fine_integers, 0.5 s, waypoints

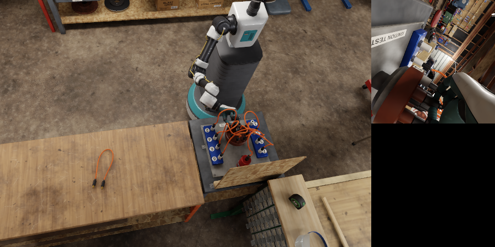R 653 -224 991, 97 17 -16, -18 98 -1, 1, tips 19 37 105, 19 60 107, 6 45 63, -10 41 57, -22 42 52. Base. Camera 1263 -779 2387, -42 17 -89, 19 98 10
65315,-22420,99148,-1588,17308,1227,87,1853,3651,10469,1862,6012,10684,645,4464,6286,-1026,4135,5650,-2154,4152,5156,0,0,0

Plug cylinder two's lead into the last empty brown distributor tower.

64597,-22437,99345,-1562,17448,1284,962,1802,2835,10592,1761,6684,10674,645,4416,6479,-1005,4121,5679,-2131,4055,5256,-16,-7,-2
